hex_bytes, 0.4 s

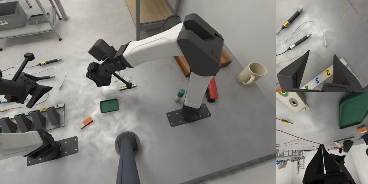R -179 570 349, -70 71 -1, 1 -1 -100, 4. L -421 541 341, 12 91 39, 83 12 -54, 75. Camera 627, 0 88 48, 100 0 0

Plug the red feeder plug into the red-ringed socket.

7E08027DB800800800FDF801800800800800800000
